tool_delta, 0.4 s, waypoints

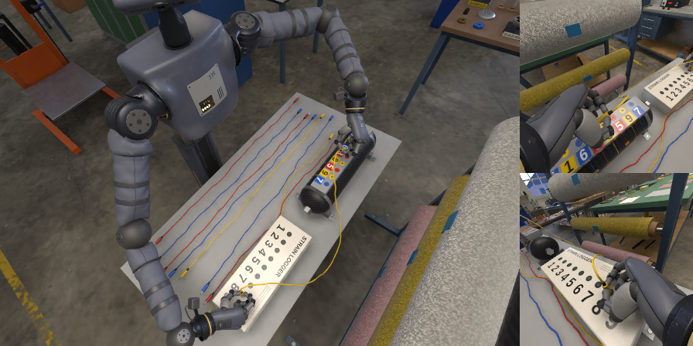R -121 897 108, 22 65 73, 96 -1 -29, 0, tips 17 36 106, 19 57 109, 7 45 63, -10 43 56, -22 41 51. L 224 744 527, -45 86 -25, -56 -5 83, 0, tips 18 -35 106, 19 -56 108, 7 -45 63, -10 -43 57, -22 -42 51. Base. Camera 978, -6 85 52, 100 8 0

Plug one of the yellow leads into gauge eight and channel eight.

R495498500500501501499t503520489i505478480m500500500r500500500l500500500 L503492515498532508499t502486492i503513491m500500500r500500500l500500500 B500500500
